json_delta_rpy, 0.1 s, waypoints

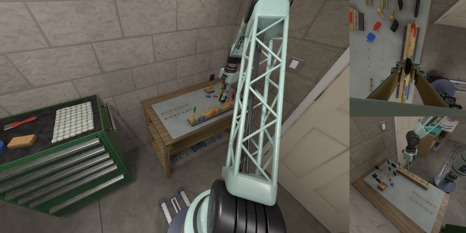R 676 -629 189, 1 0 -100, -100 0 -1, 16. Base. Camera 52 171 860, 63 -34 -70, -48 -88 0

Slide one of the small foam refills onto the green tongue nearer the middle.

{"arm": {"position": {"x": -0.1, "y": 0.0, "z": -0.4}, "rotation": {"roll": -0.2, "pitch": 0.3, "yaw": 0.2}, "grip": 0.24}, "base": {"forward": -0.1, "left": 0.0, "turn_left": 0.0}}
